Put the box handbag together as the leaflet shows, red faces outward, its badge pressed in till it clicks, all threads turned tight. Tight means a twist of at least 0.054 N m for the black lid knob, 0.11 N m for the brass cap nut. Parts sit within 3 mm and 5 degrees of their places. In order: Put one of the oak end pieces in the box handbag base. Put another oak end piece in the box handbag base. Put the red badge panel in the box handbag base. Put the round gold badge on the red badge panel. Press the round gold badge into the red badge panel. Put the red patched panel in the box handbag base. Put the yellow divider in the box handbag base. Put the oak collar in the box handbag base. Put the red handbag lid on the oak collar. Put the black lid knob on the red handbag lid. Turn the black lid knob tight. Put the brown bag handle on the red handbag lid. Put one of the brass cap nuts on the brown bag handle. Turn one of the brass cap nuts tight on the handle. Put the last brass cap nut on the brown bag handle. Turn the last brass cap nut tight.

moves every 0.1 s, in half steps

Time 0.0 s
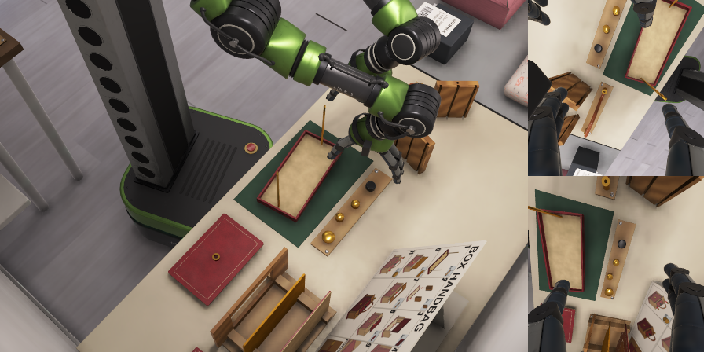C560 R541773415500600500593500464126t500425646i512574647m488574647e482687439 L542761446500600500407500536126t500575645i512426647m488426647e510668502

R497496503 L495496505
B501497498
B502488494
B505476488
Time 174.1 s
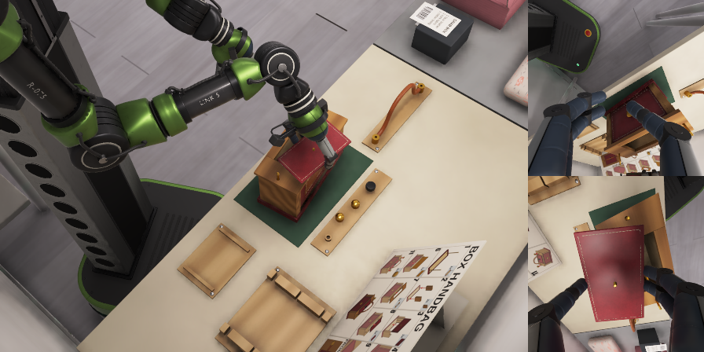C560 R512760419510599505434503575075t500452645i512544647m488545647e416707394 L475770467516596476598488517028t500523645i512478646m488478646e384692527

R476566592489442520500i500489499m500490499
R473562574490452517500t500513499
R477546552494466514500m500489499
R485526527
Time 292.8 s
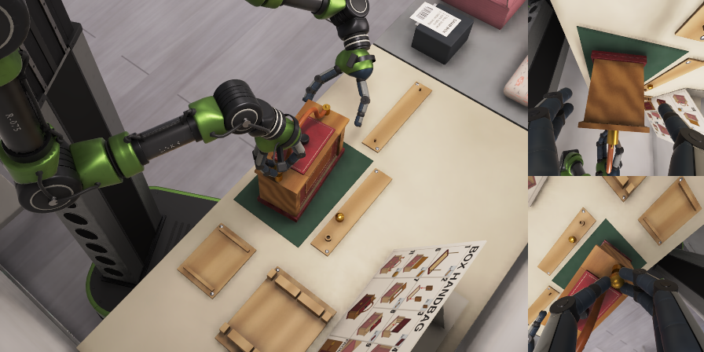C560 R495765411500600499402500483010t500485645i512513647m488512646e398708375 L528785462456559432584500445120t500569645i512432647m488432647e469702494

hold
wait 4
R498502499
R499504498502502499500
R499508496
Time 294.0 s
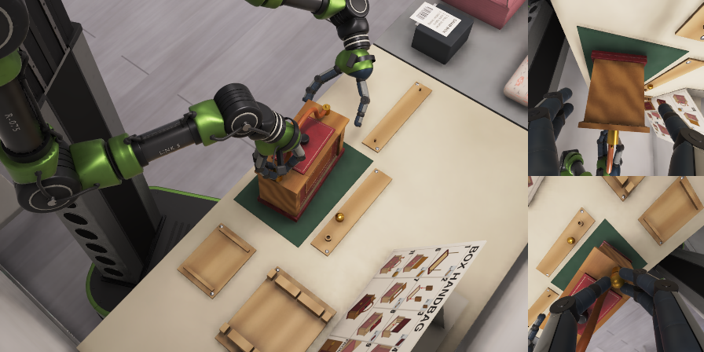C560 R495767410500600500401500484010t500485645i512513646m488512646e397708375 L528785462456559432584500445120t500569645i512432647m488432647e469702494

hold
R498500501
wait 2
R498500501500538500500 L493504491
R498500499500576500500 L487510485
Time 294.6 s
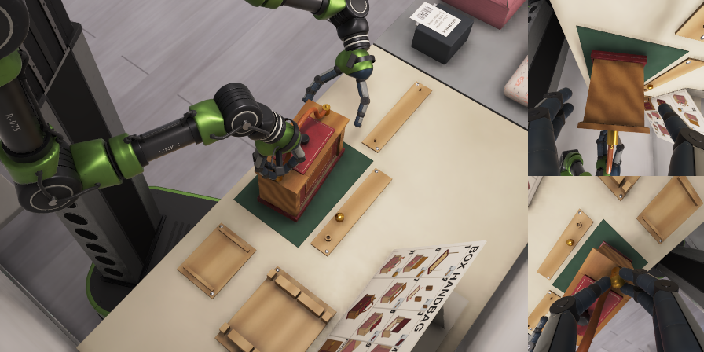C560 R495768410499600500400499493010t500485645i512513646m488512646e398708375 L528785461456559432584500445120t500569645i512432647m488432647e469702494

R499500498500606500500 L483516478
R499500498499616498500 L483516476499500498500
R499500498499622498500 L482516474
R499498498497616497500 L482516474
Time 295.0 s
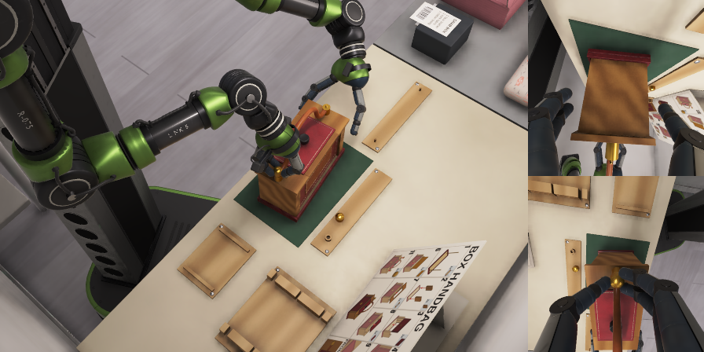C560 R495768410499600501412499547010t500485645i512513646m488512645e403709377 L525788458456559432584500445120t500569645i512432647m488432647e468703493

R499498498498586499500 L483516476
L483516478
L487512483
hold
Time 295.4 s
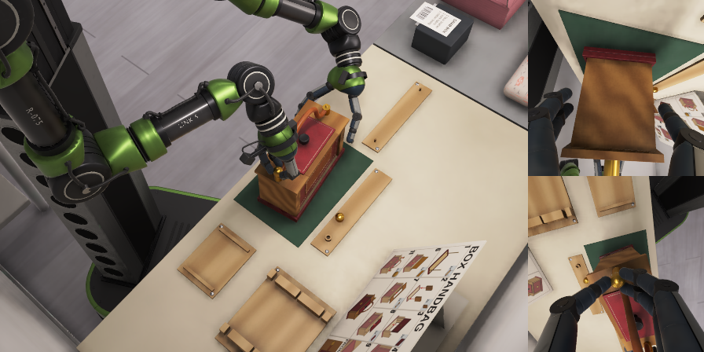C560 R495767410500600500435500576010t500485645i512513646m488512645e408709380 L523791454456559432584500445120t500569645i512432647m488432647e467703491

hold
hold
hold
R498500501t500506498i500494498m500497499 Lt500496500i500504500m500504500
Rt500502499i500498499m500499500 Lt500488500i500512500m500512500
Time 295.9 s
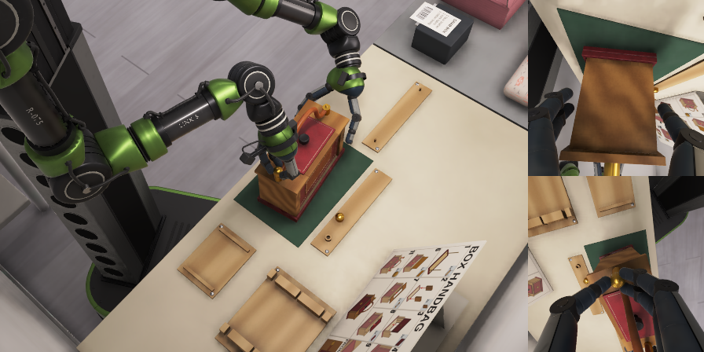C560 R495767410500600500435500576010t500485645i512513647m488512646e409709380 L523791454456559432584500445114t500566646i512435647m488435647e467703491

Rt500499500i500501500m500501500 Lt500488500i500512500
Rt500498500i500502500m500502500 Lt500493501i500505501m500505501
Rt500497500i500503500m500503500 Lt500500499i500502500m500502500
Rt500497500i500503500m500503500 L498498499t500493501i500505501m500506501
Rm500502500 Lt500484501i500512501m500513501
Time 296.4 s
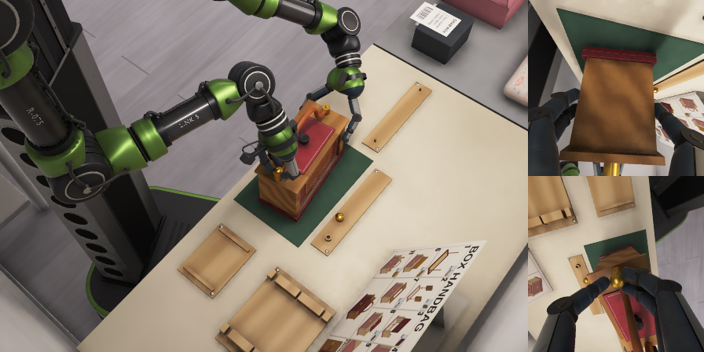C560 R495768410500600500435500576017t500482645i512517647m488516646e409709380 L523791454456559432584500445096t500557646i512444647m488444647e467703491

Ri500502500 Lt500474500i500519500m500519500
Rm500501500 Lt500478500i500517500m500517500
R498498499m500502501 Lt500480500i500515500m500515500
R498492499 Lt500484500i500512500m500512500
R498476499 Lt500487500i500510500m500510500
R498462499m500501500 Lt500490501i500508501m500508501
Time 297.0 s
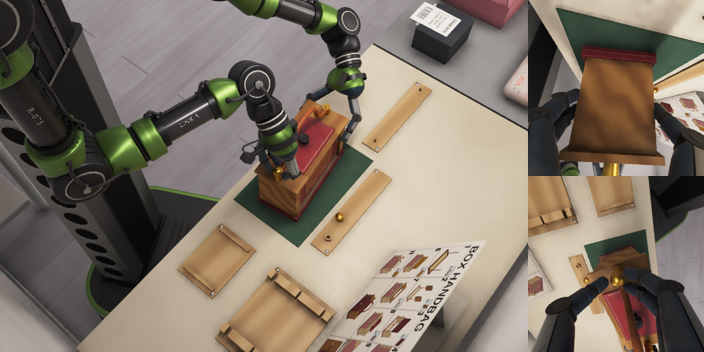C560 R495766410500600500435500576020t500481645i512518647m488518647e409709380 L523791454456559432584500445094t500556645i512445647m488445647e467703491

R498466499 Lt500493501i500506501m500506501
Lt500495501i500504501m500504501
Li500504500m500504500
Lt500493501i500505500m500505500
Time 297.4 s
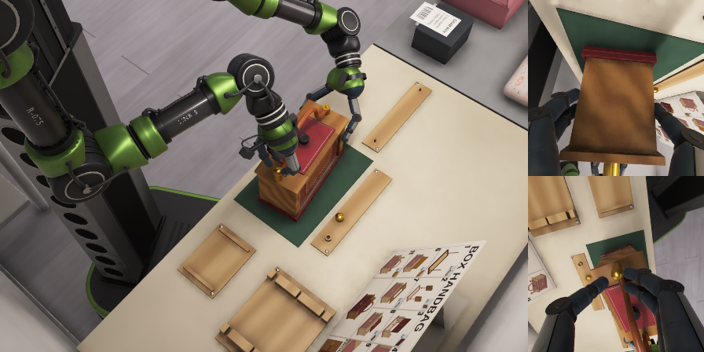C560 R495762410500600500435500576020t500481645i512518647m488518647e409709380 L523791454456559432584500445095t500557645i512444647m488444647e467703491

Lt500490501i500507501m500507501
Li500507501m500507501
Rt500510500i500488499m500489499 Lt500492501
hold
Rm500490499 Lt500491501
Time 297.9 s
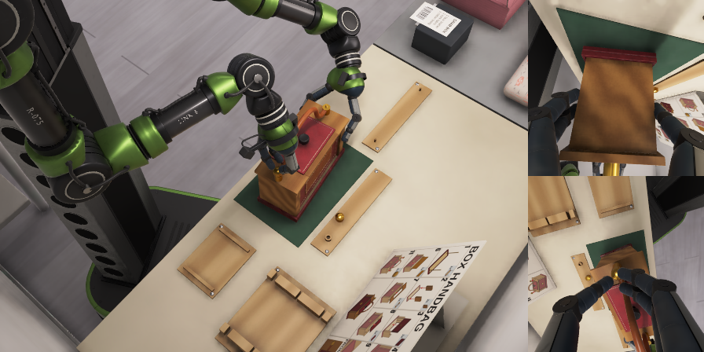C560 R495762410500600500435500576003t500489646i512509646m488510646e409709380 L523791454456559432584500445095t500557646i512445647m488445647e467703491

Lt500490501
Lm500508501
Li500508501
hold
hold
Li500508500
Lt500489500
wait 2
Lt500492501i500507501m500507500
Lt500494501i500505500m500505500
R498498499500494500500 Lt500497501i500503500m500503500
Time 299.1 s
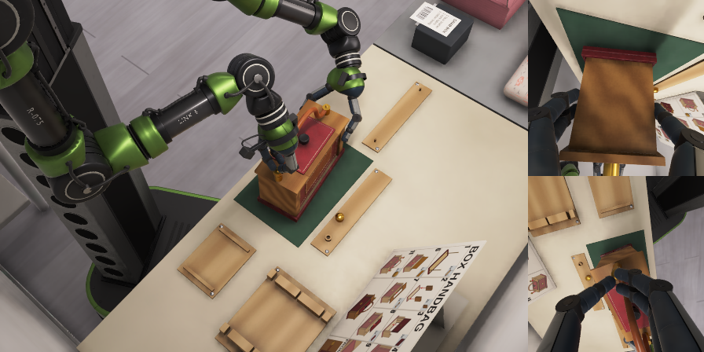C560 R495762410500600500435500576000t500491645i512506646m488506645e409709380 L523791454456559432584500445095t500556645i512445647m488445647e467703491

R499498498500462500500 Lt500497501i500502500m500502500
R499498498500424500500
R499498498500396500500 Lt500495501i500504501m500504501
R500496500502384499500 Lt500492501i500506501m500506501
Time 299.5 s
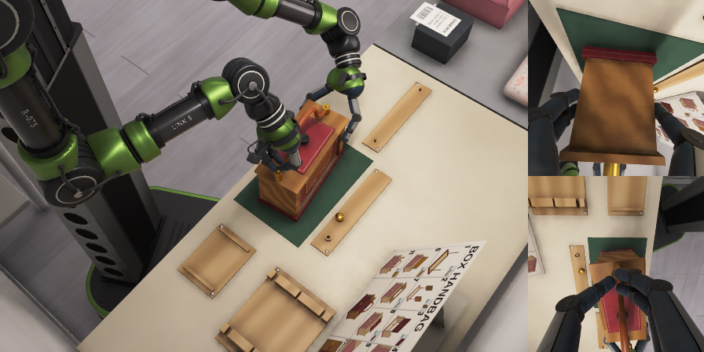C560 R495762410499600500414499551000t500491645i512506646m488506645e404709377 L523791454456559432584500446096t500557646i512444647m488444647e466703491

R498498501501382498500 Lt500491501i500507501m500507501
R501500502501386498500 Lt500489501i500509501m500509501
R501506502501418496500 Lt500488501
R500514500501460498500
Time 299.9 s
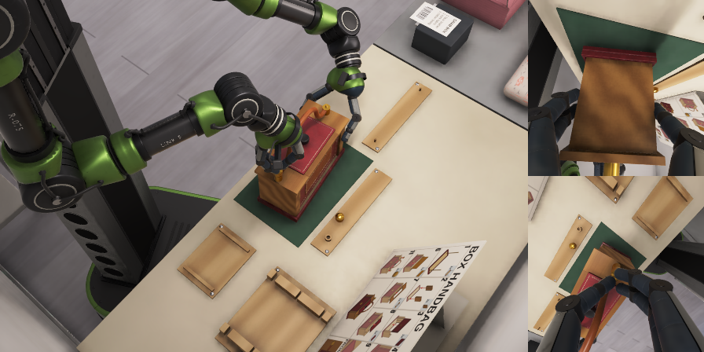C560 R495763410499600499400499491000t500491645i512506646m488506645e398708375 L523791454456559432584500445095t500556646i512445647m488445647e467703491

R499514498501522498500
R497510497500574500500
R497506497500612500500
R497504497499634498500
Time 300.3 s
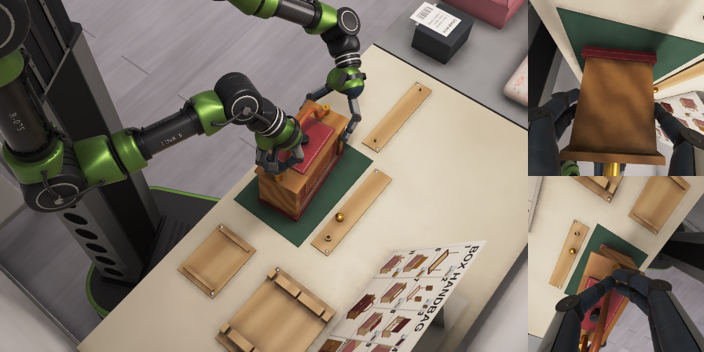C560 R495764410499600500401499516000t500491645i512503644m488506645e400708376 L523791454456559432584500445094t500556646i512445647m488445647e467703491

R499502496499646498500i500505502
R498502494498650499500i500509504m500499500
R496502495498652499500i500513506
R495500495496650499500i500515506
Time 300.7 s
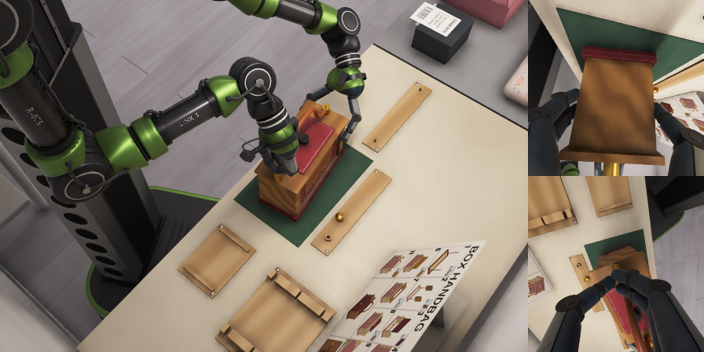C560 R495764410499600502436498577000t500491645i512502644m488507646e410709381 L523791454456559432584500445094t500556646i512445647m488445647e467703491

R493494498496618499500i500517506
R496486499i500519506
R498484499498500501500i500518506
R499488498498434501500i500504502
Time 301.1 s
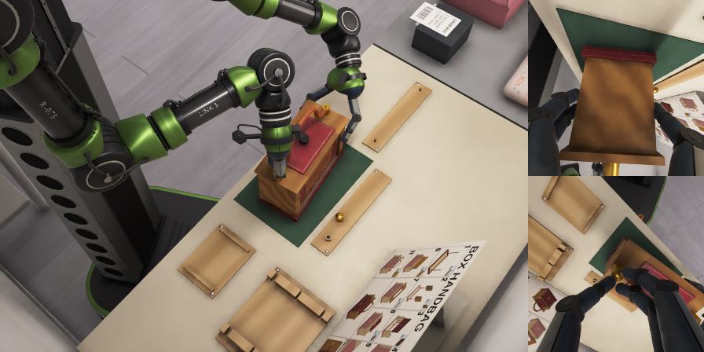C560 R495763410500600500488500599004t500491645i512519649m488506646e417708384 L523791454456559432584500445094t500556646i512445647m488445647e466703491

R500492500500386500500i500491497
R500496500500362500500i500487496
R500498500500354500500i500490496
R500498500499354498500i500494498
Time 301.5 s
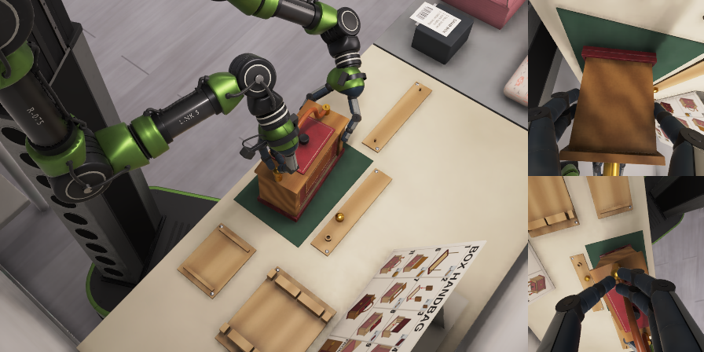C560 R495762410498600500427498569000t500491645i512509646m488506646e408709379 L523791454456559432584500445094t500556646i512445647m488445647e467703491

R500498500501356498500
R501498502501360496500
R502502501503386495500
R502510501503428495500
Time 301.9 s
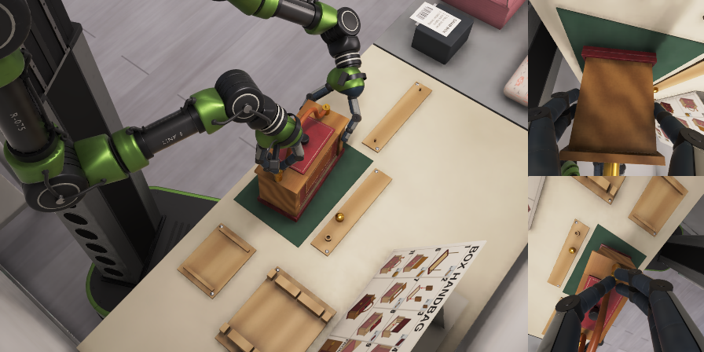C560 R495762410498600499400498497000t500491645i512506645m488506646e399708375 L523791454456559432584500445094t500556646i512445647m488445647e467703491

R500514500501488496500
R498512499501550498500
R497506497500596500500
R497506497500624500500m500501501
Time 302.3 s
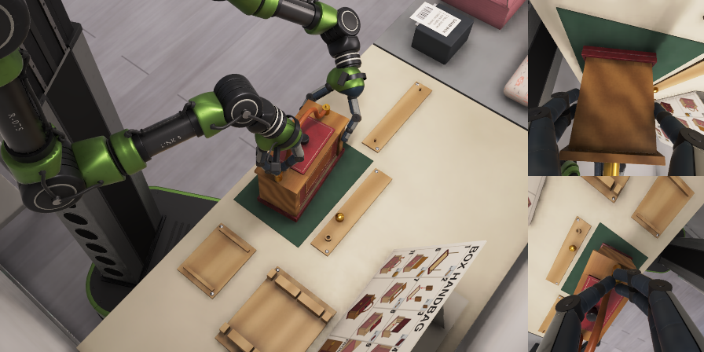C560 R495764410499600500400499508000t500491645i512504645m488505645e399708375 L523791454456559432584500445094t500556646i512445647m488445647e467703491

R499504496499640498500i500503502m500502502
R499504496498648499500i500506502m500504502
R499504496497652497500i500508503m500505503
R497504497498652499500i500510504m500507504
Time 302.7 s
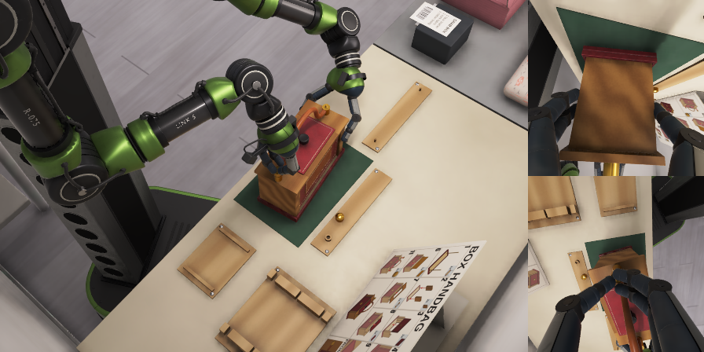C560 R495764410499600501436499577000t500491645i512505645m488505645e409709380 L523791454456559432584500445094t500556646i512445647m488445647e467703491

R498500499498638499500i500511504
R498492499498594501500
R498486501496538501500i500499500m500501500
R500486500498464501500
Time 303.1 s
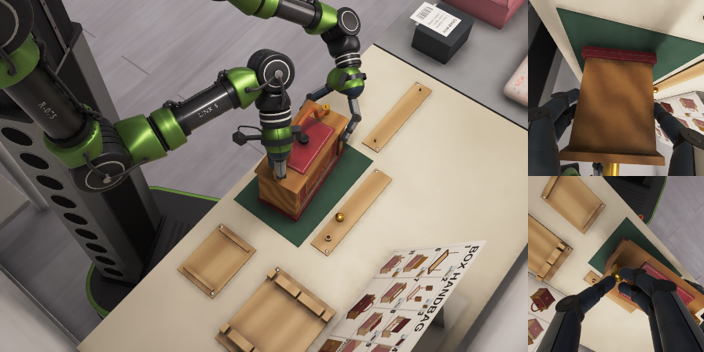C560 R495763410500600501489499599003t500491645i512512648m488509647e417708384 L523791454456559432584500445094t500556646i512444647m488444647e467703491

R500490500500408500500m500497498
R499494498500372500500
R499496498499358498500
R500498500499354498500
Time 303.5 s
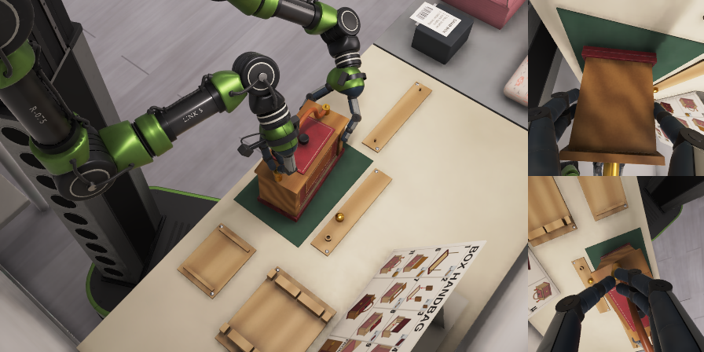C560 R495762410498600501435499576000t500491645i512506646m488507645e409709380 L523791454456559432584500445094t500556646i512444647m488444647e466703491

R501498502501354498500
R501498502501358498500
R502498501503368495500
R502506501502406493500
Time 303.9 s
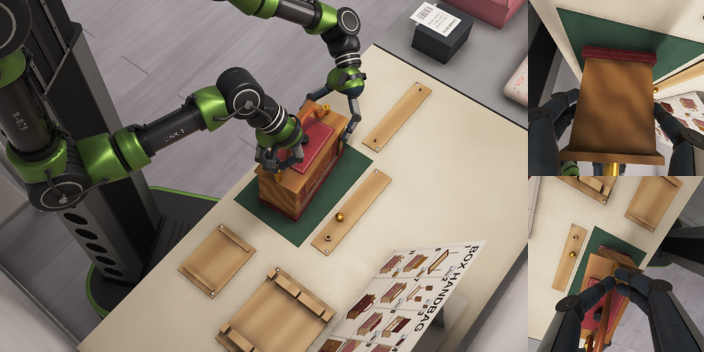C560 R495762410497600499400497506000t500491645i512506646m488507645e400708376 L523791454456559432584500445094t500556646i512444647m488444647e467703491

R502514499503454495500
R499514498501520498500
R497510497500574500500
R497506497500612500500
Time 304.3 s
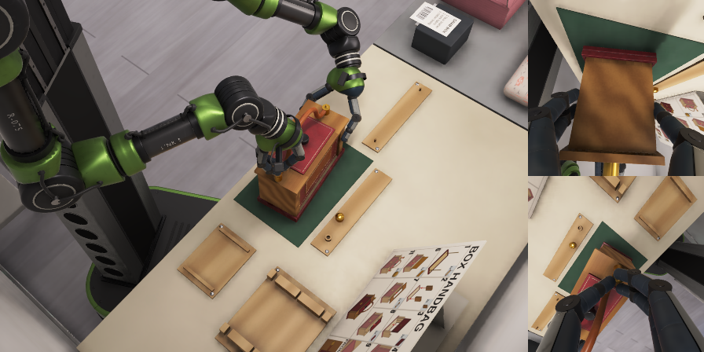C560 R495764410499600500400499500000t500491645i512505645m488506645e399708375 L523791454456559432584500445094t500556646i512444647m488444647e467703491

R497504497499634498500i500502500m500500501
R499504498499646498500i500504500m500501502
R499504498497650497500i500506501m500501503
R499502498498652499500i500506502
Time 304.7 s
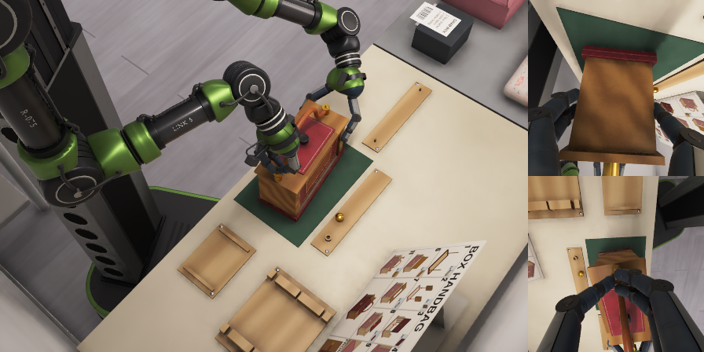C560 R495764410499600501428498569000t500491645i512507645m488505644e407709379 L523791454456559432584500445094t500556646i512444647m488444647e467703491

R499502498496650499500i500502501m500502503
R499496496496618499500i500498500m500505504
R499488496496572501500i500497499m500508504
R497484497m500508502
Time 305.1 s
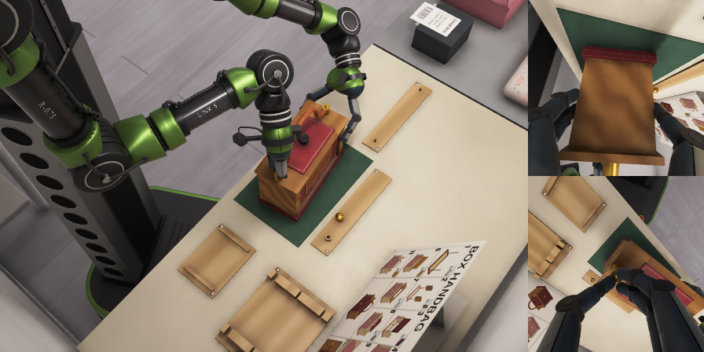C560 R495764410500600501488500599000t500491645i512509646m488508648e417708384 L523791454456559432584500445094t500556646i512444647m488444647e467703491

Ri500496499m500501499 Lt500490500i500511500m500510500
Ri500498500m500497497
R498496499m500495497
Lt500491501i500508501m500507501
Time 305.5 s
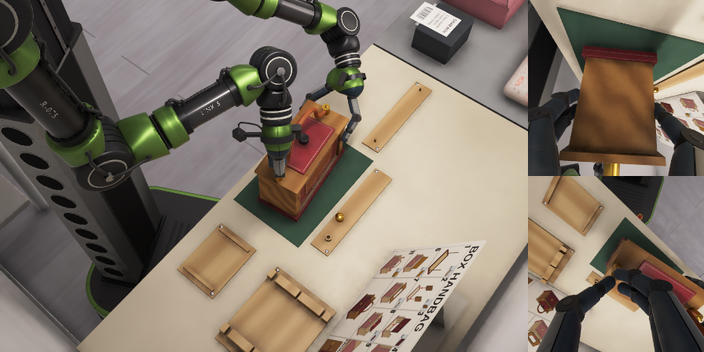C560 R494762410500600500493500600000t500491645i512506645m488508646e418708385 L522791454456559432584500445094t500556645i512445647m488445647e466703491

Lt500494501i500505501m500505501
Lt500496501i500504501m500503501
Lm500504500
Lt500495500i500506500m500506500
Lt500491501i500509501m500509501
Lt500490501i500509501m500509501
Lt500492501i500508501m500507501
Li500507501
Lt500493501
hold
Li500508501
R498498499499486498500 Lt500492501m500508501
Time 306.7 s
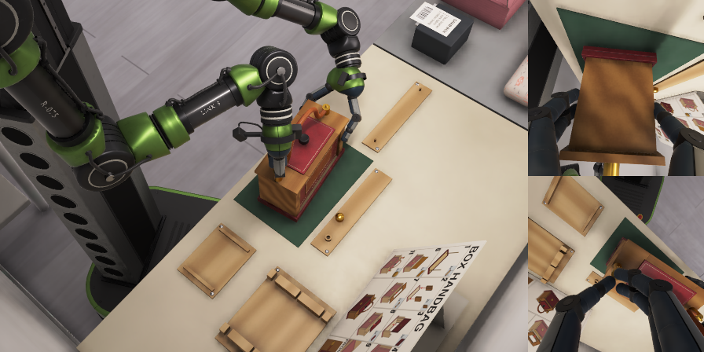C560 R495762410499600500493500600000t500491645i512506645m488506645e418708385 L523791454456559432584500445095t500556646i512444647m488444647e466703491

R500500500499446498500 Lt500491500i500509500
R500500500499402498500
R500500500500370500500
R499498498500358500500 Lt500493501i500507501m500507500
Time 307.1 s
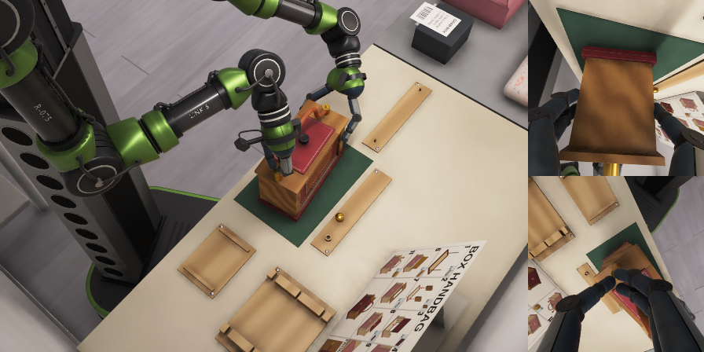C560 R495762410499600500452500588000t500491645i512506645m488506645e412709382 L523791454456559432584500445095t500556645i512445647m488444647e466703491

R500498500499352498500 Lt500495501i500506501m500505500
R500498500501354498500 Lt500496501i500504501m500504500
R501498502501356496500 Lt500496501
R501498502501368496500 Lt500495501i500505501
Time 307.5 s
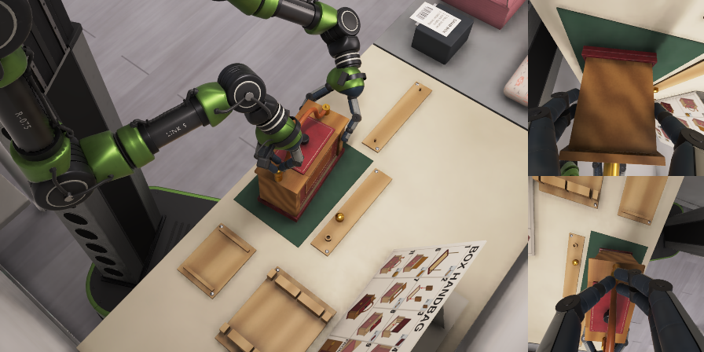C560 R495762410498600499403498524000t500491645i512506645m488506645e401709376 L523791454456559432584500445096t500557646i512444647m488444647e467703491

R502506501503406495500 Lt500492501i500507501m500507501
R502514499503456495500 Lt500490501i500509501m500509501
R500516500501520498500 Lt500489501i500510501m500510501
R497510497500574500500
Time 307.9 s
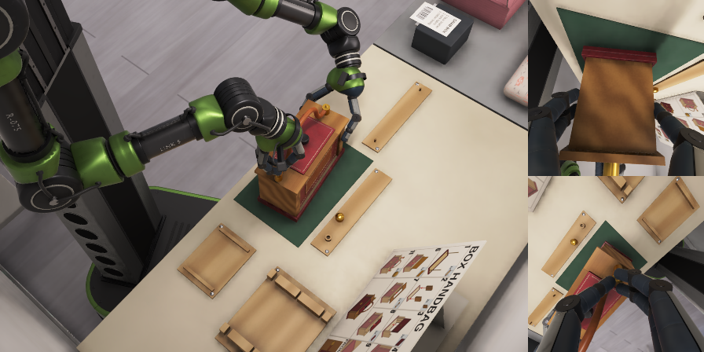C560 R495764410500600500401500486000t500491645i512506645m488506645e398708375 L523791454456559432584500445095t500556646i512445647m488445647e467703491

R497506497500612500500m500500501
R497504497499634498500i500502501m500501502
R499504498499646498500i500504501m500502503
R499504498499650496500
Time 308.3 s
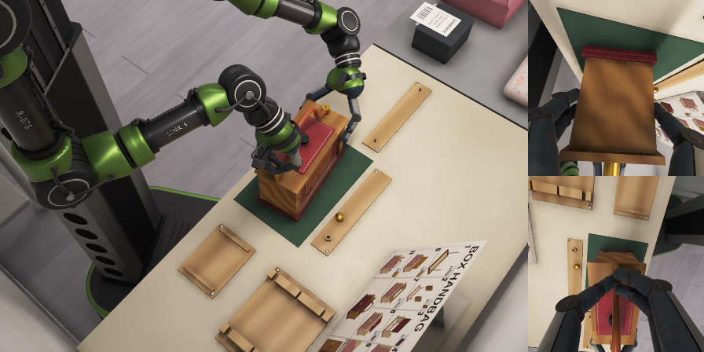C560 R495764410499600501415499553000t500491645i512506645m488505644e404709377 L523791454456559432584500445094t500556646i512445647m488445647e467703491

R499504496498652499500i500505502m500503504
R499504496498650499500i500501500m500505504
R499498496496618499500i500498499m500507504
R499488496i500497499m500510504
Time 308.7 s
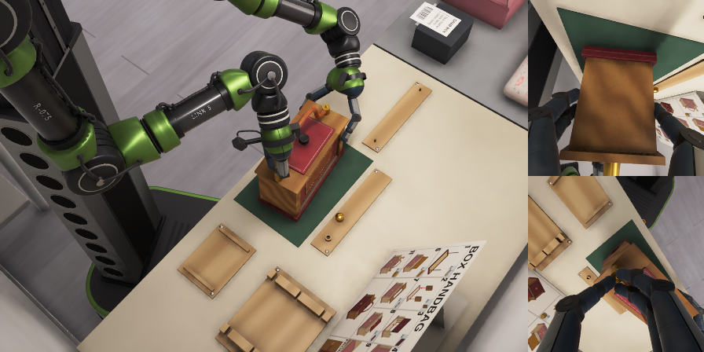C560 R494764410500600501479499598000t500491645i512508646m488504646e415708384 L523791454456559432584500445094t500556646i512445647m488445647e467703491

R499486498498500501500m500511504
R499488498498434501500m500504500
R500494500500386500500m500496497
R498496501500364500500m500494497
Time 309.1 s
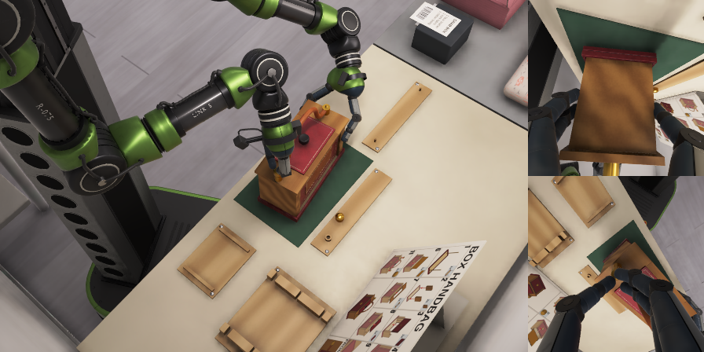C560 R495763410500600500461500592001t500491645i512506645m488512648e413709382 L523791454456559432584500445094t500556646i512445647m488445647e466703491

R500496500500356500500m500495498
R501498502499352498500m500497499
R502498501501354496500
R501498502501358496500
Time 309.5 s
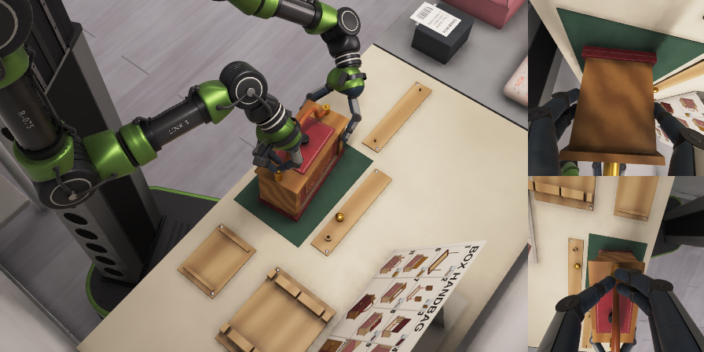C560 R495763410498600500406498534000t500491645i512506645m488507646e403709377 L523791454456559432584500445094t500556646i512445647m488445647e467703491

R502502501503386495500
R502510499503430495500
R502514499501490496500
R498512499501550498500
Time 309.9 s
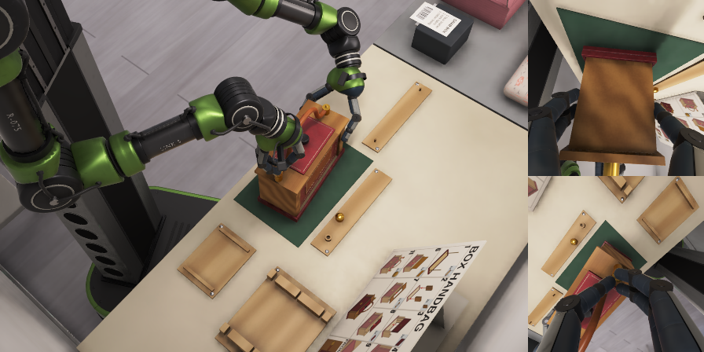C560 R495764410500600500401500487000t500491645i512506645m488507645e398708375 L523791454456559432584500445094t500556646i512445647m488445647e467703491

R497506497500594500500
R497506497500624500500
R499504496499640498500i500503502m500500502
R499504496499648498500i500504502m500501503
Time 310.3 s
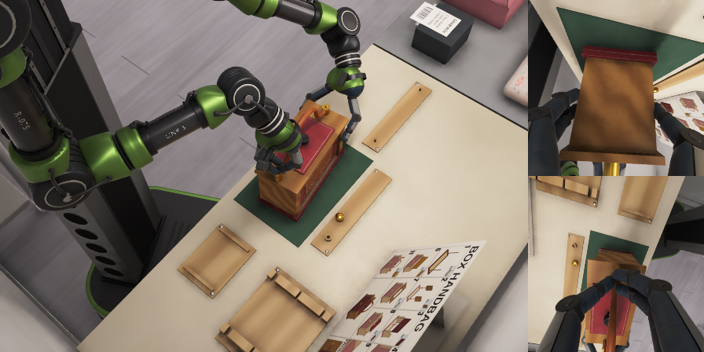C560 R495764410499600500410499544000t500491645i512504645m488505644e403709377 L523791454456559432584500445094t500556646i512445647m488445647e467703491

R497504497499652496500i500506503m500502503
R497504497498652499500i500507503m500504504
R497502497496638499500i500509503m500506504
R498494499496596501500
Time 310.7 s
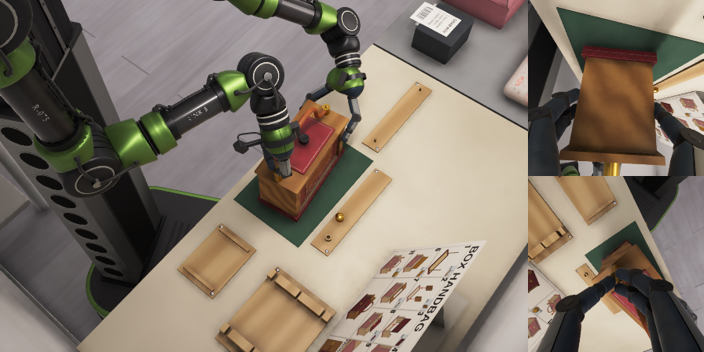C560 R495764410501600501471499596000t500491645i512510647m488505647e414708383 L523791454456559432584500445094t500556646i512445647m488445647e467703491

R497486497496538501500i500496498m500502498
R498484499498464501500i500494498m500501498
R499488498500406500500m500498497
R500496500500372500500m500499499
